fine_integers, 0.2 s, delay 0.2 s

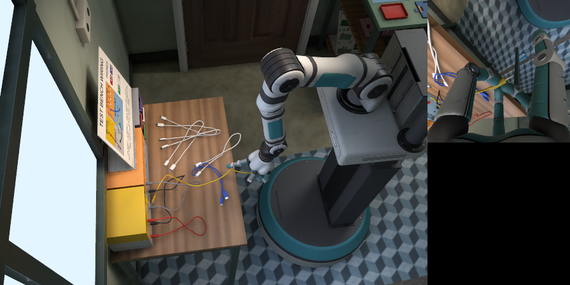R 401 69 824, 25 1 -97, 0 100 2, 7, tips 0 -11 132, 89 -29 146, 7 10 132, -7 10 132, -98 -32 141. Base. Camera 629 781 2360, -5 -49 -87, -99 11 0
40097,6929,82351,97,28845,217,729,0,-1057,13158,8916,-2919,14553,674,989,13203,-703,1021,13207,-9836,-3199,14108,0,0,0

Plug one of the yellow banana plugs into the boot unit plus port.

38262,6800,76150,-134,25435,-65,0,0,-33,12415,8949,-2918,14512,31,66,12312,-101,-14,12328,-9993,-3241,14032,25,2,-2
